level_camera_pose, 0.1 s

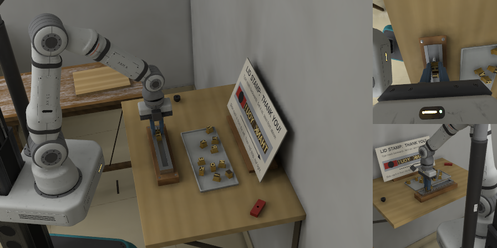R -160 1178 1374, 0 100 0, 98 0 19, 17. Camera 1242, -3 64 77, 100 5 0
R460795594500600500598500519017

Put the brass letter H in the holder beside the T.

R460795590500600500598500519000
